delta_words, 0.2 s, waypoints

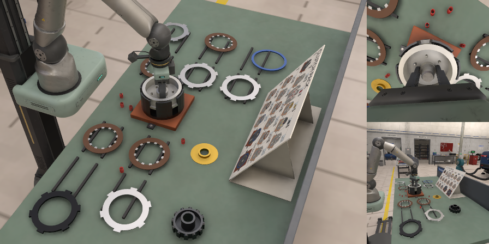R -88 1090 1185, 0 100 0, -11 0 99, 40. Base. Camera 1178, -1 73 69, 100 1 0

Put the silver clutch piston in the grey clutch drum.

R down 18 tipaway 0 close 9
